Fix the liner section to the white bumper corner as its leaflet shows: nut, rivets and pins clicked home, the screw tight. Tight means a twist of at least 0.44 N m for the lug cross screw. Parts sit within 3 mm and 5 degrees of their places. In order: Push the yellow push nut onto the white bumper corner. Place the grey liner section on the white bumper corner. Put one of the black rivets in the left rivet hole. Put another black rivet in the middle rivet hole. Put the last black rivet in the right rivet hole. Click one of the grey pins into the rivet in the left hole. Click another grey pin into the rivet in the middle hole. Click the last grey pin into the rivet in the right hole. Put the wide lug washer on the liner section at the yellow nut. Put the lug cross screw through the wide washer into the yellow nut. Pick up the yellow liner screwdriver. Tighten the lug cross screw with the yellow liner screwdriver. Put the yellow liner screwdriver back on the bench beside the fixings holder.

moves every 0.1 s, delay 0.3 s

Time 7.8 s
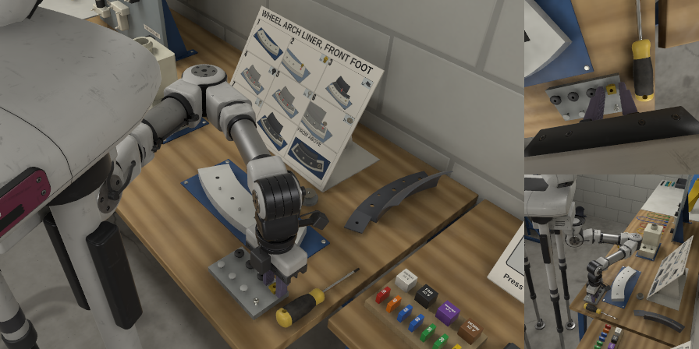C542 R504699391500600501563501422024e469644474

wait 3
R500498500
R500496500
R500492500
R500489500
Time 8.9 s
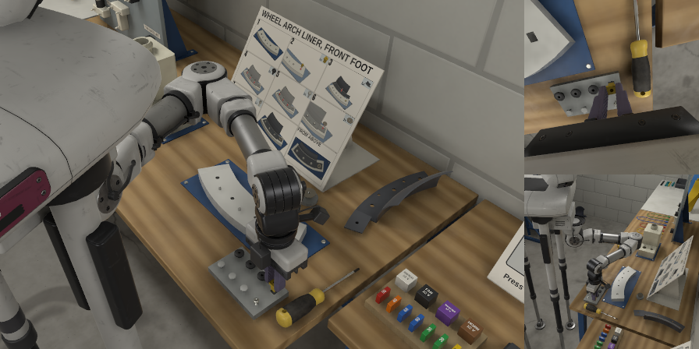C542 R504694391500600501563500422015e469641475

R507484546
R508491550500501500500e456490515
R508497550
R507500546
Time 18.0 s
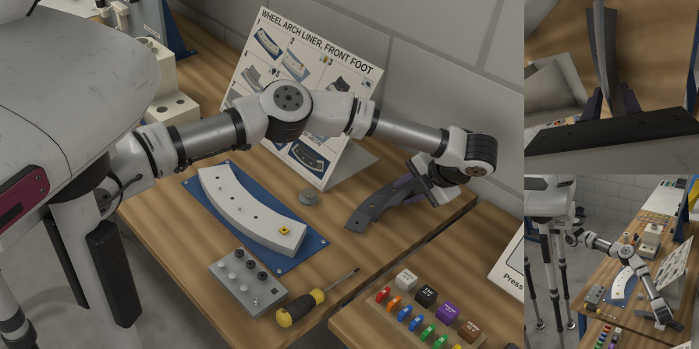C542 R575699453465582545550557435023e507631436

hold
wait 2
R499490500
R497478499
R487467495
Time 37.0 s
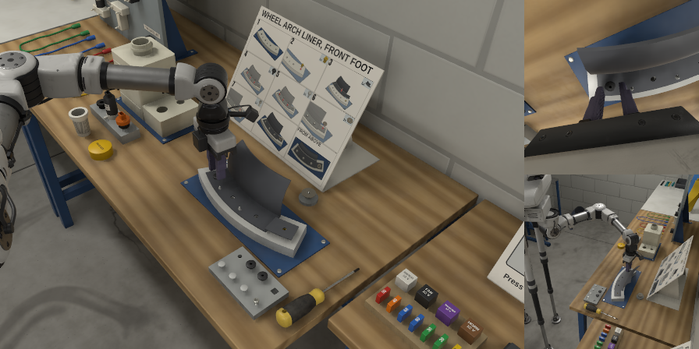C542 R474692466500600500552500414027e384625457

R516500451500497500500
R516500451500496500500
R516500451499496500500
R516500452499496500500
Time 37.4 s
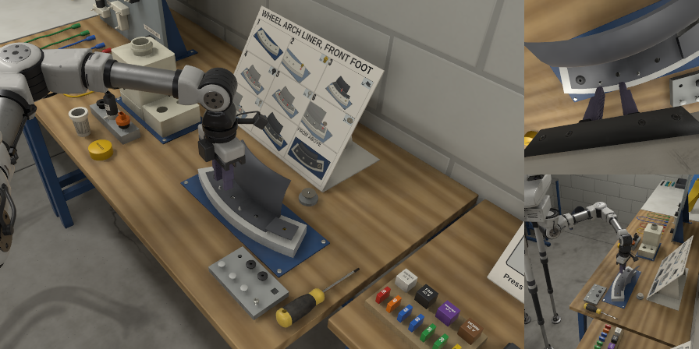C542 R480689447500600501555500416027e391623457

R516500452500497500500
R516500452500497500500
R515502453500497500500
R514504458
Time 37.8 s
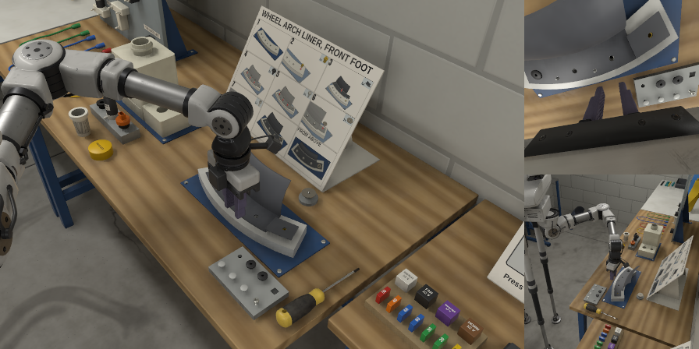C542 R486689426500600500560500420027e403621457

R510509472499499499500
R505513485499499499500
R501509494
R500503498
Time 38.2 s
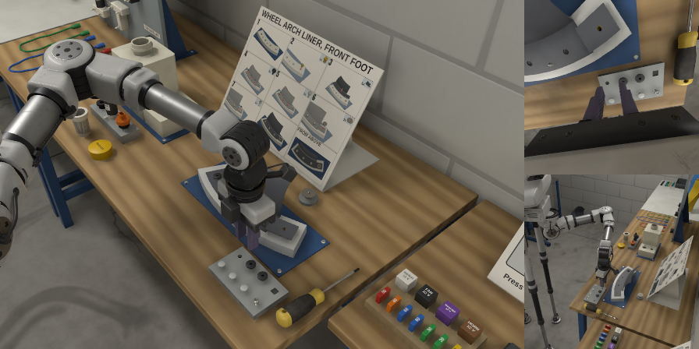C542 R492690407500600501562501422027e416621454

hold
hold
hold
hold
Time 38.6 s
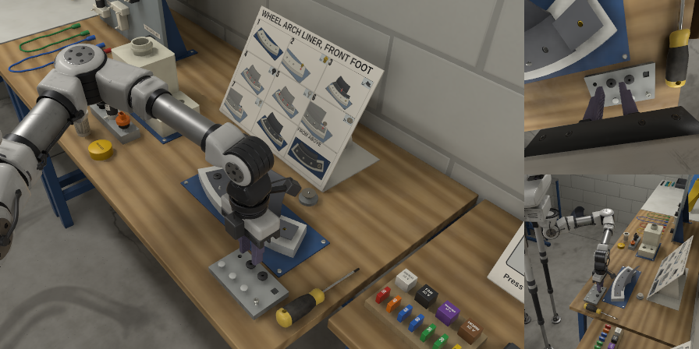C542 R493693405500600500563500422027e417623454

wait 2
R500507500
R500513500
R500516500
R500513500500501500500
R500508500
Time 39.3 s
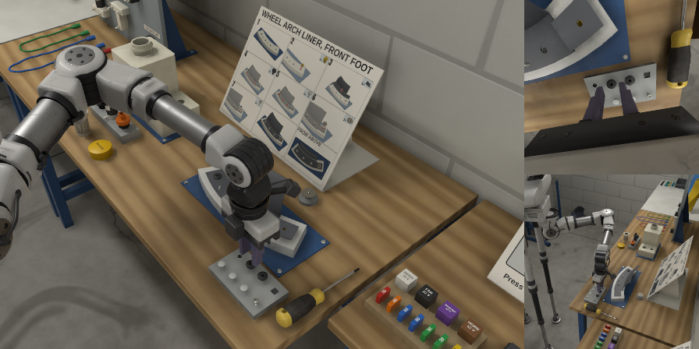C542 R493696405500600500563500422027e417624454

hold
hold
hold
R500500500500500500473
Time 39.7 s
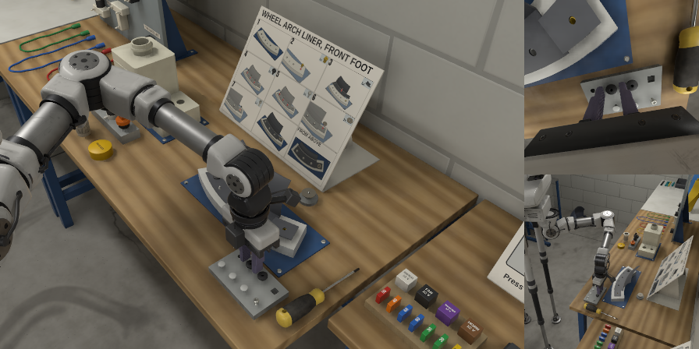C542 R493699405500600500562500422027e418626454

hold
hold
hold
hold
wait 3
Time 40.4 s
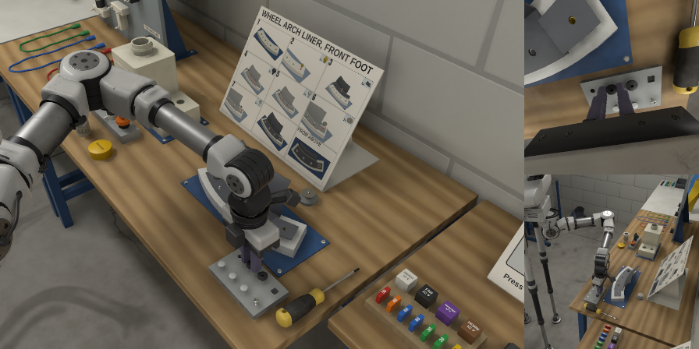C542 R493699405500600500562500422019e418626454

R500498500
R500496500
R500492500
R500488500
R499482502
R498478508
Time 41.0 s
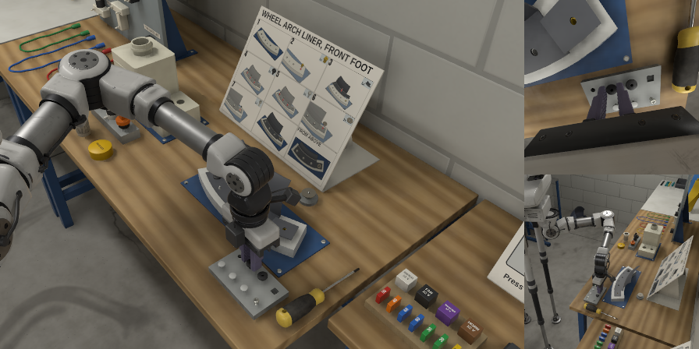C542 R493698405500600500562500422019e417625454

R495478523
R491481539500500501500
R489485549
R488489552500501500500
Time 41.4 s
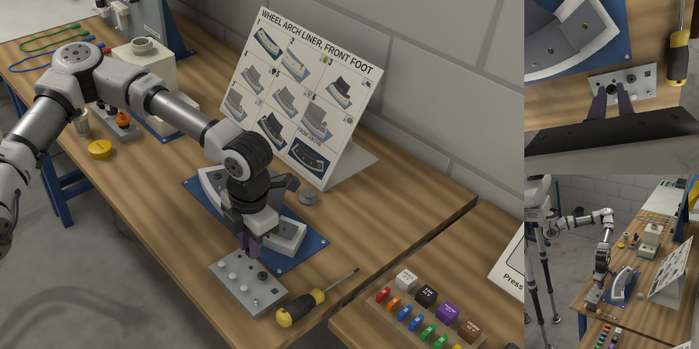C542 R492689409501600500562500422019e413621455

R488494553
R488498552
R488503551501501500500
R489507546
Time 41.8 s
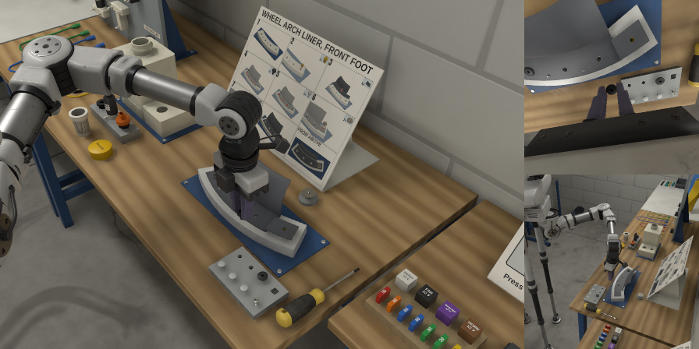C542 R487684431500600500561499421019e400620457

R493513531
R497517514
R499512504
R500504501500500500500
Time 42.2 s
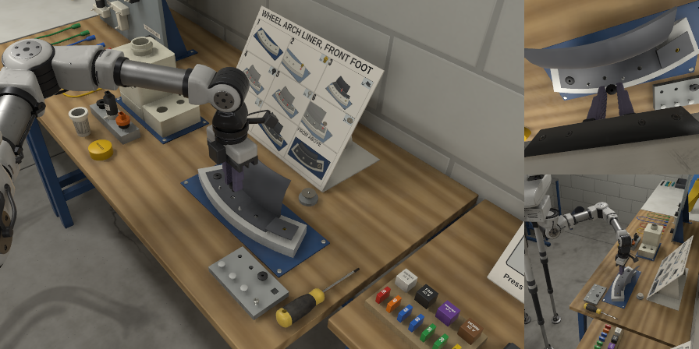C542 R483687449500600500561500421019e392622457

R500500500
hold
hold
hold
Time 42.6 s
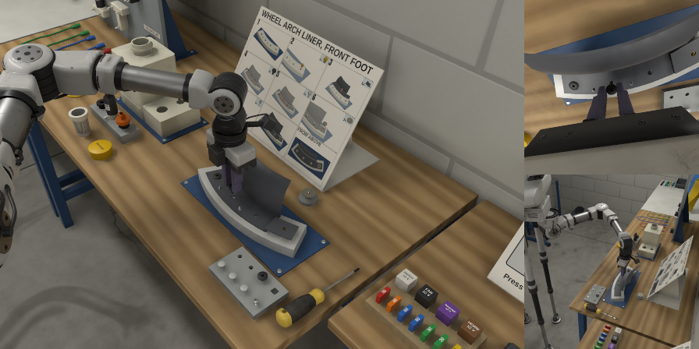C542 R483690451500600500561500421019e392624457

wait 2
R500505499
R499509499
R499511500
R499509500
R500505500
hold
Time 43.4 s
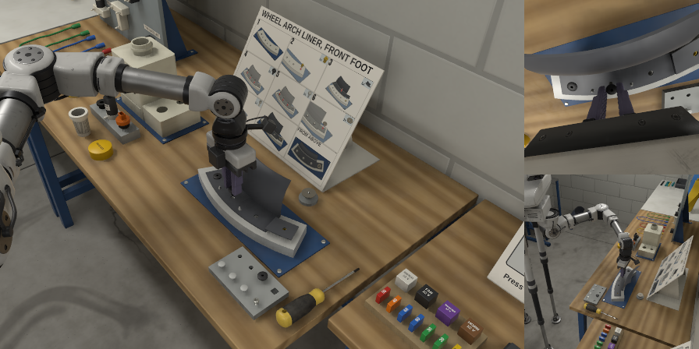C542 R483693450500600500561500421019e392625458

hold
hold
R500504500
R500507500
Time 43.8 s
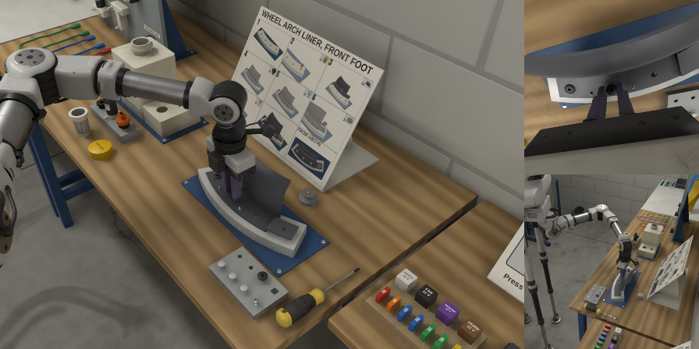C542 R483695450500600500561500421019e392626458

R500509500
R500508500
R500506500
hold
hold
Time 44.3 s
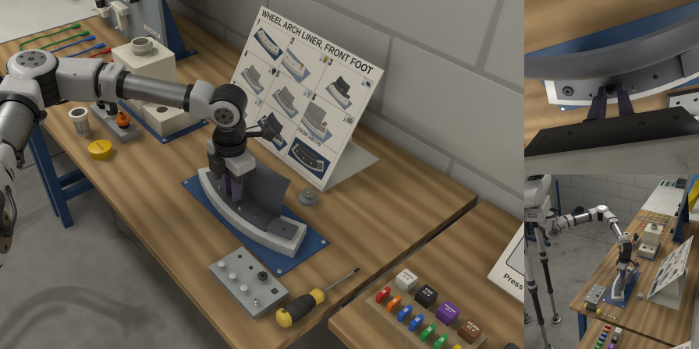C542 R483697450500600500561500421019e392627458

R501501499
R501499499
R501498499
hold
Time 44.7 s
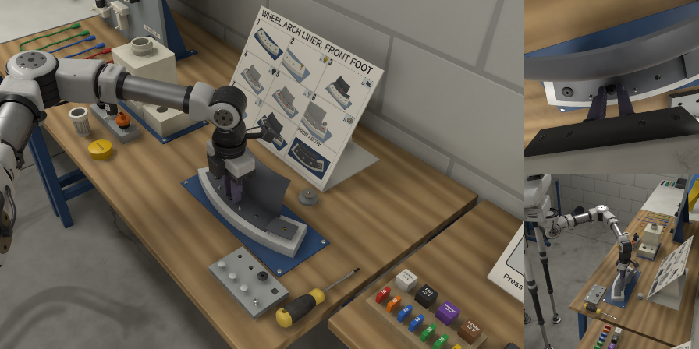C542 R482697450500600500561500421019e392627458

hold
R500500500
hold
hold
hold
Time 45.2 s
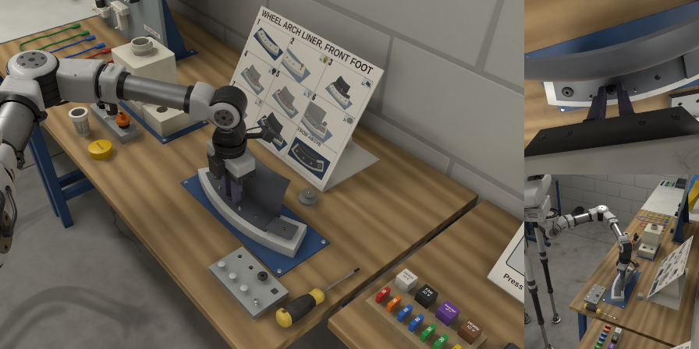C542 R482697450500600500561500421019e392627458

R500500500500500500514
R500500500500500500508
hold
hold
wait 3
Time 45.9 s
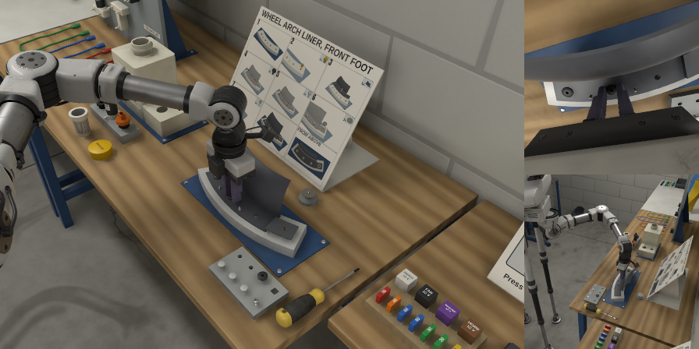C542 R482697450500600500561500421027e392627458

hold
R501489499
R502478495
R507477480
R511484465
R514492456
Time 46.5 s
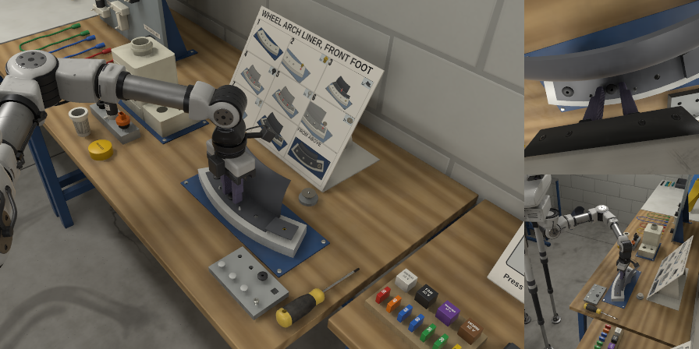C542 R483694450500600500561500421027e392625458

R515497452500499500500
R516500450
R516501450
R516500451500499500500
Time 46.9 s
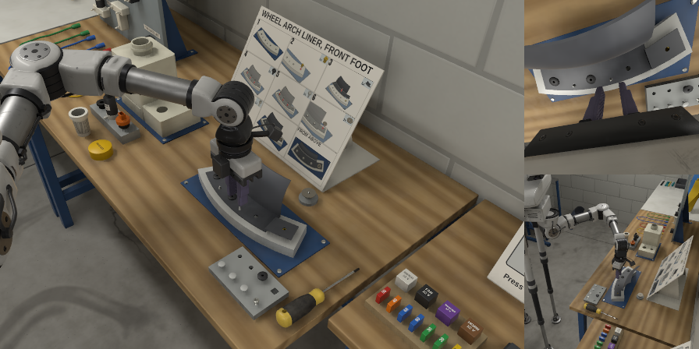C542 R487688435500600500561500421027e400622457

R515500452
R515502453
R514504457
R509509471
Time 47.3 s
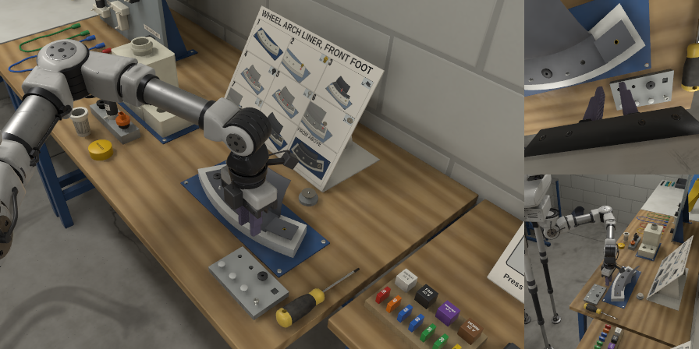C542 R494688414500600501562500422027e415621454

R505513485
R502510495
hold
R500500500
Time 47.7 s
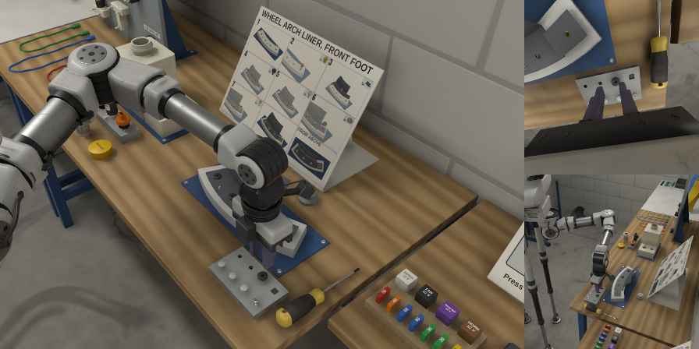C542 R498691399500600501562501422027e425622451

hold
hold
hold
hold
hold
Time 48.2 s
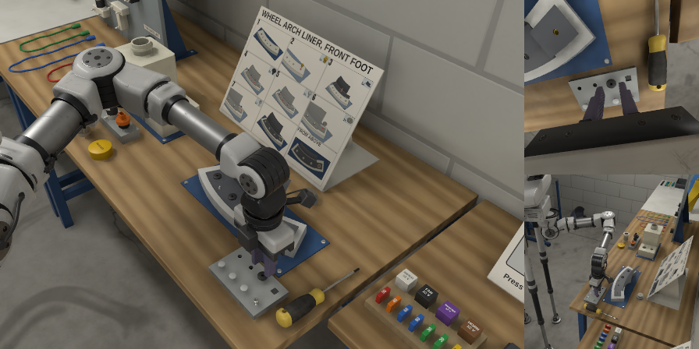C542 R499693398500600500562500422027e426622451

R499507500
R499513500
R500516500
R500513499
R500508500
hold
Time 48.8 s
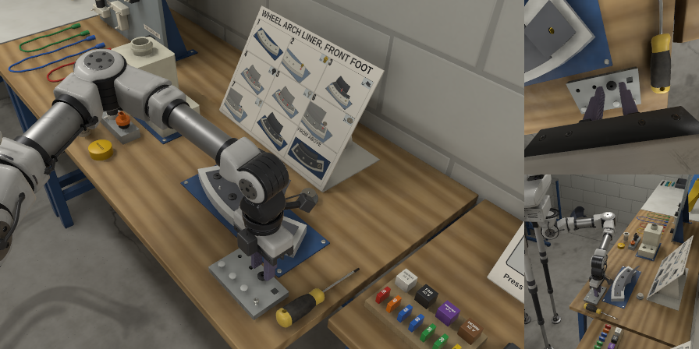C542 R498697398500600500562500422027e426625451

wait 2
R500500499500499500473
hold
R500500500
hold
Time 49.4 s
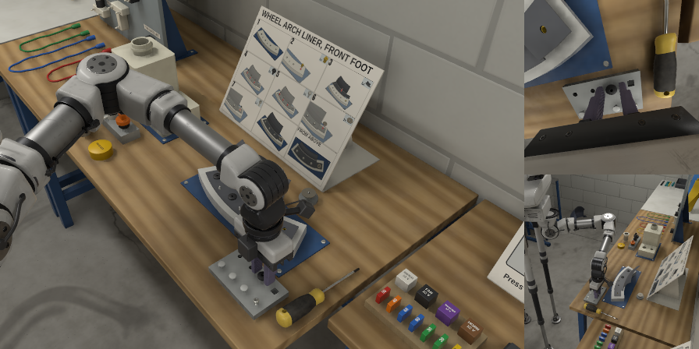C542 R498699398500600500562500422027e426626451

hold
hold
hold
hold
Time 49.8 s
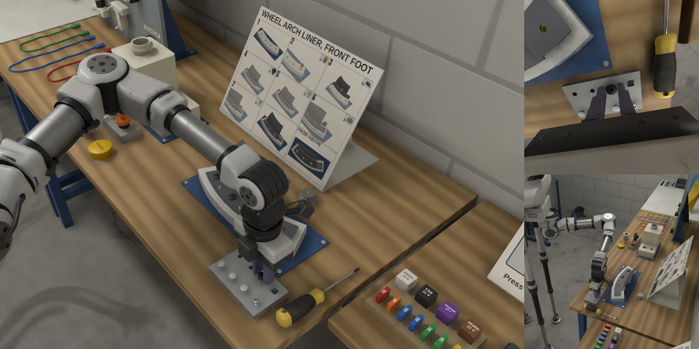C542 R498699398500600500563500422019e426626451

R500498500
R500496500
R500492500
R500489500
R500484501
R499480504
